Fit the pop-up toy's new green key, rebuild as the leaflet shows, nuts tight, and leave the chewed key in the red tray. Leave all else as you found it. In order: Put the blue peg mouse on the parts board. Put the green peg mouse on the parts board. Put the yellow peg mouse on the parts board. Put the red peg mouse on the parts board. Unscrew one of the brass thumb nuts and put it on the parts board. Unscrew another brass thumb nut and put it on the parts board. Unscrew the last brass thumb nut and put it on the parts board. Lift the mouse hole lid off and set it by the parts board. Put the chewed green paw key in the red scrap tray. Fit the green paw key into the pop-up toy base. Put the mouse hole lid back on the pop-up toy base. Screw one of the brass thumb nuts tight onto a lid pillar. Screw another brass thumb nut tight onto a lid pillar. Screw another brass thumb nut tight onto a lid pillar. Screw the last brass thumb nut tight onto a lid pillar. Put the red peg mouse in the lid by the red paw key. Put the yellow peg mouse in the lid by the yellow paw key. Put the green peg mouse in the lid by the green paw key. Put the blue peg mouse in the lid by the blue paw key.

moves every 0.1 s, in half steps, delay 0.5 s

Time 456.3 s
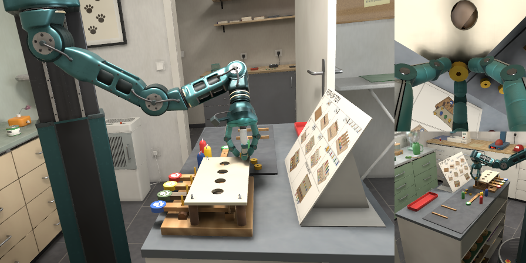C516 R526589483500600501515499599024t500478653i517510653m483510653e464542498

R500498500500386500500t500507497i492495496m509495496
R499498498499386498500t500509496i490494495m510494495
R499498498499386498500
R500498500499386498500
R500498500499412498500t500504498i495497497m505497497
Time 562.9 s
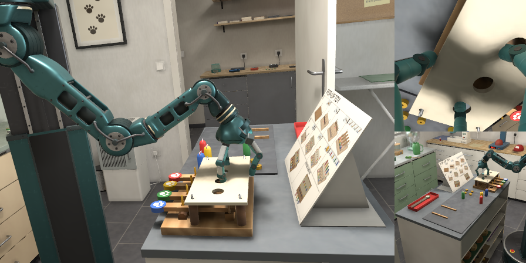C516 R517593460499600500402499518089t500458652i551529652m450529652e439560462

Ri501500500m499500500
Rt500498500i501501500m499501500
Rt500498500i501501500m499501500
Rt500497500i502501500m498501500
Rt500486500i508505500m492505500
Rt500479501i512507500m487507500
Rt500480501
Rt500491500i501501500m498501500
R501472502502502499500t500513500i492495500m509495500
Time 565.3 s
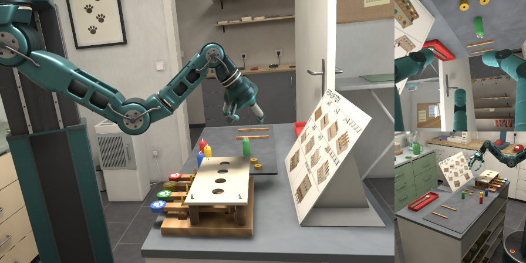C516 R535559498532565569448452570066t500455653i534520653m465520653e452547466

R542494481569584535500t500502499i498499499m502499499
R533506477568584538500t500501500i501500500
R517522474565584541500m498501501
R504534474563584543500i502501501m498501501
R489546478563584548500
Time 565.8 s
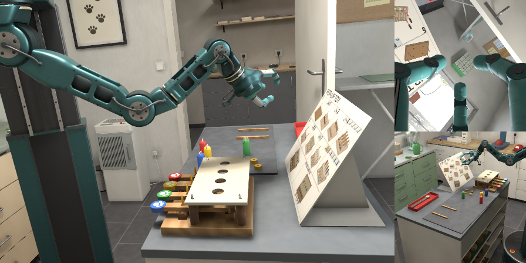C516 R553544506574530560507407537040t500471653i524514653m476514653e455543470

R476554484561584550500
R460564493558586553500
R445568506557586556500
R433568520555584558500
R422566532554584561500
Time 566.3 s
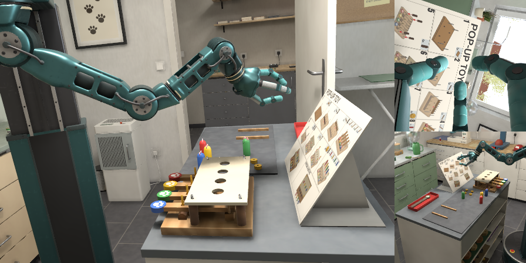C516 R561548499592538512539417460036t500473652i523513652m478513652e456540473

R419568543550580560500
R420574552545574557500
R434588550536560550500
R450604540528546537500
R466612527518530524500
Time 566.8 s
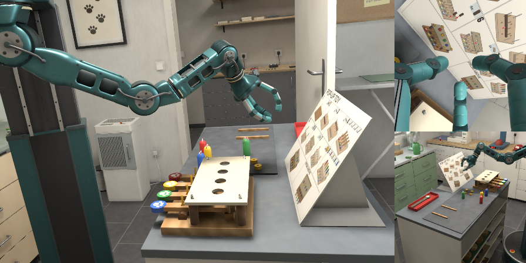C516 R549565498558580482511470405037t500473653i523513652m477513652e457538477

R481612514508516514500
R492582507504506505500
R499538502
hold
hold
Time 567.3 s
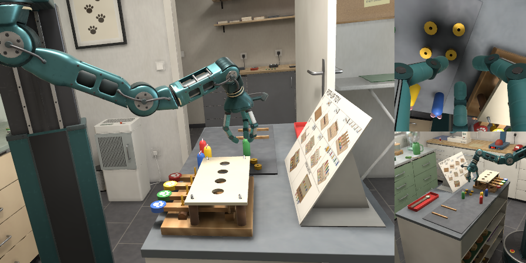C516 R529588510506600496459499409037t500473653i523513652m477513652e455540479

hold
hold
R499508498
R499518498
R499524498
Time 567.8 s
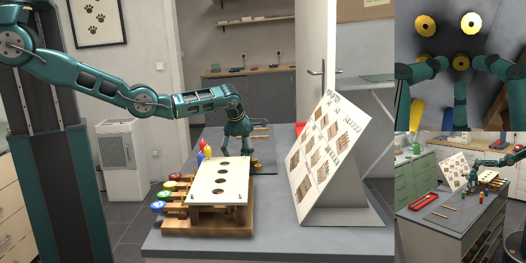C516 R526605512500600500453499412037t500473653i523513652m477513652e455540479

R500522500
R499522498
R499520498t500503500i498499500m502499500
Rt500505500i493496500m504497500
R501502502t500505500i496497500
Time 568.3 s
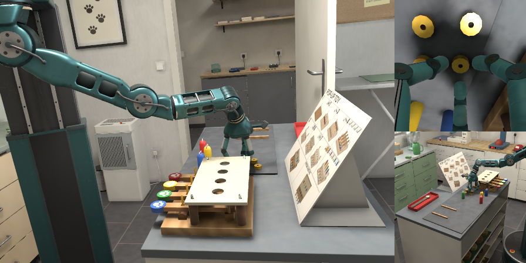C516 R526607512500600500453500412037t500473653i523513652m477513652e455540479

Rt500505500i495497500m504497500
Rt500505500i495497500m504497500
R500502500m504497500
Rt500502498i497498498m503498498
Rt500506497i492496496m507496496
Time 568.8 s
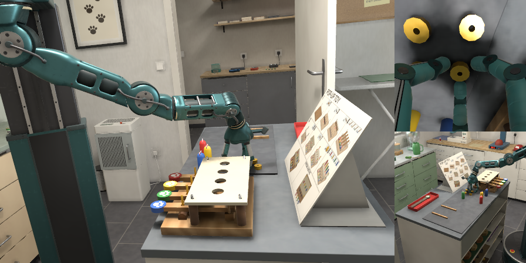C516 R526611512500600500453500412030t500477653i520512653m479512653e456538479

Rt500509495i488493493m511494493
Rm510494495
Rt500507497i491495495m508495496
R508486491494490494500t500505498i493496497m505497498
R527462477483474480500
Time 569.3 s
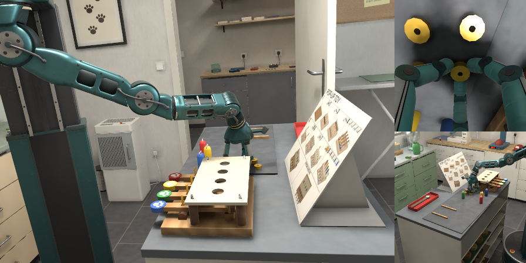C516 R526611512500600500453500412022t500481652i517510653m483510652e456538479

R550444464471452465500
R566444455458432452500
R577446458450418446500
R580446467446414445500
R576440481444412448500
